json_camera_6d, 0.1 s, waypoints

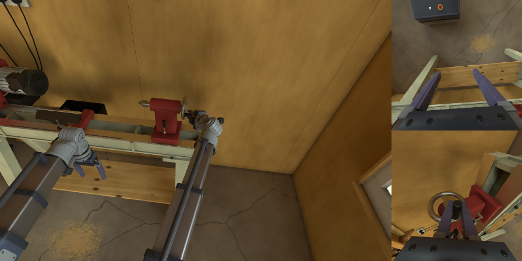R -27 -74 982, -36 -26 89, -10 96 24, 18. L -425 186 874, -5 70 71, -99 -11 4, 80. Camera 1678, 5 -70 -71
{"right": {"position": [-0.027, -0.074, 0.982], "rotation": [0.926, 0.002, 0.378, -0.102, 0.965, 0.244], "gripper": 0.018}, "left": {"position": [-0.425, 0.186, 0.874], "rotation": [-0.108, 0.706, -0.700, -0.993, -0.115, 0.038], "gripper": 0.080}}

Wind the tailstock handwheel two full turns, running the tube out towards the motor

{"right": {"position": [-0.027, -0.074, 0.982], "rotation": [0.926, 0.006, 0.378, -0.100, 0.967, 0.232], "gripper": 0.029}, "left": {"position": [-0.425, 0.186, 0.874], "rotation": [-0.108, 0.706, -0.700, -0.993, -0.115, 0.038], "gripper": 0.080}}
